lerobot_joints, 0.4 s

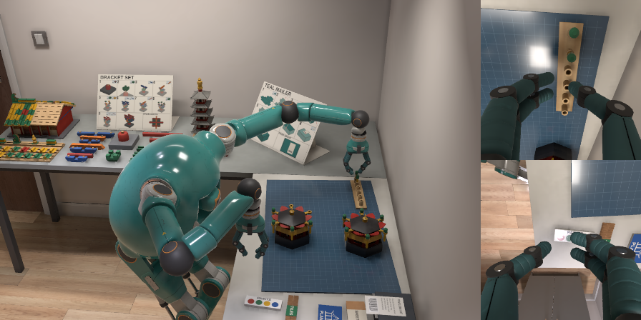R joints 100 77 -45 127 -76 104 -125, 406 -205 923, 0 0 -100, 94 35 0, 24, tips 0 -21 145, 12 20 146, -12 20 147. L joints 99 85 -65 66 96 -92 -154, 575 501 866, 0 0 -100, 94 35 0, 18, tips 0 18 145, 12 -17 146, -12 -17 146. Torso joints 357. Base. Camera 944 -1391 2008, -37 78 -50, 91 41 -3
{"right_j1.pos": 99.8, "right_j2.pos": 76.8, "right_j3.pos": -45.5, "right_j4.pos": 126.8, "right_j5.pos": -75.6, "right_j6.pos": 103.9, "right_j7.pos": -124.7, "right_grip.pos": 19, "right_thumb_x.pos": 0.0, "right_thumb_y.pos": -21.0, "right_thumb_z.pos": 145.4, "right_index_x.pos": 11.5, "right_index_y.pos": 20.0, "right_index_z.pos": 146.3, "right_middle_x.pos": -11.5, "right_middle_y.pos": 20.0, "right_middle_z.pos": 146.9, "left_j1.pos": 98.7, "left_j2.pos": 84.8, "left_j3.pos": -64.8, "left_j4.pos": 65.9, "left_j5.pos": 95.6, "left_j6.pos": -92.3, "left_j7.pos": -154.3, "left_grip.pos": 14, "left_thumb_x.pos": 0.0, "left_thumb_y.pos": 18.2, "left_thumb_z.pos": 145.2, "left_index_x.pos": 11.5, "left_index_y.pos": -16.5, "left_index_z.pos": 146.3, "left_middle_x.pos": -11.5, "left_middle_y.pos": -17.0, "left_middle_z.pos": 146.2, "t1.pos": 356.7, "forward.pos": 0.0, "left.pos": 0.0, "turn_left.pos": 0.0}

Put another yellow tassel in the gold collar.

{"right_j1.pos": 99.8, "right_j2.pos": 76.8, "right_j3.pos": -45.5, "right_j4.pos": 126.8, "right_j5.pos": -75.6, "right_j6.pos": 103.9, "right_j7.pos": -124.7, "right_grip.pos": 19, "right_thumb_x.pos": 0.0, "right_thumb_y.pos": -20.8, "right_thumb_z.pos": 145.3, "right_index_x.pos": 11.5, "right_index_y.pos": 19.4, "right_index_z.pos": 146.4, "right_middle_x.pos": -11.5, "right_middle_y.pos": 20.1, "right_middle_z.pos": 146.8, "left_j1.pos": 96.7, "left_j2.pos": 82.9, "left_j3.pos": -64.8, "left_j4.pos": 57.9, "left_j5.pos": 94.6, "left_j6.pos": -90.4, "left_j7.pos": -161.1, "left_grip.pos": 14, "left_thumb_x.pos": 0.0, "left_thumb_y.pos": 18.1, "left_thumb_z.pos": 145.2, "left_index_x.pos": 11.5, "left_index_y.pos": -16.6, "left_index_z.pos": 146.5, "left_middle_x.pos": -11.5, "left_middle_y.pos": -17.9, "left_middle_z.pos": 146.1, "t1.pos": 356.7, "forward.pos": 0.0, "left.pos": 0.0, "turn_left.pos": 0.0}
